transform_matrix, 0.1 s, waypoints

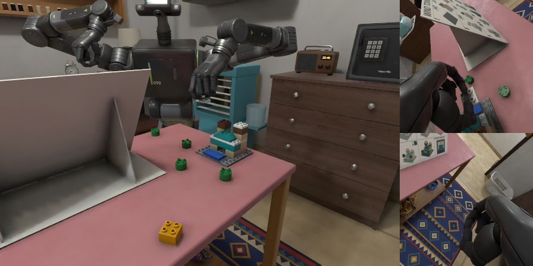R 357 -240 234, 0 0 -100, 87 -50 0, 0, tips 17 42 104, 20 52 106, 6 44 66, -10 42 59, -21 40 53. L 543 190 160, 0 0 -100, -75 66 -1, 8, tips 18 -31 107, 19 -62 108, 6 -45 63, -10 -43 56, -22 -42 51. Base. Camera 1223 198 317, -93 -3 -36, -3 100 0
right matrix: 0.499 0.866 -0.004 0.357 0.866 -0.499 0.002 -0.240 0.000 -0.004 -1.000 0.234; gripper: 0.000; thumb: 0.017 0.042 0.104; index: 0.020 0.052 0.106; middle: 0.006 0.044 0.066; ring: -0.010 0.042 0.059; little: -0.021 0.040 0.053
left matrix: -0.660 -0.751 0.004 0.543 -0.751 0.660 -0.004 0.190 0.000 -0.006 -1.000 0.160; gripper: 0.008; thumb: 0.018 -0.031 0.107; index: 0.019 -0.062 0.108; middle: 0.006 -0.045 0.063; ring: -0.010 -0.043 0.056; little: -0.022 -0.042 0.051
base: 0.000 0.000 0.000

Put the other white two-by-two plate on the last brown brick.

right matrix: 0.500 0.866 -0.004 0.357 0.866 -0.500 0.001 -0.240 -0.001 -0.004 -1.000 0.234; thumb: 0.020 0.056 0.095; index: 0.023 0.040 0.097; little: -0.021 0.041 0.052
left matrix: -0.678 -0.735 -0.006 0.540 -0.735 0.678 -0.002 0.223 0.005 0.003 -1.000 0.154; gripper: 0.000; thumb: 0.018 -0.039 0.103; index: 0.020 -0.053 0.103; little: -0.021 -0.041 0.051
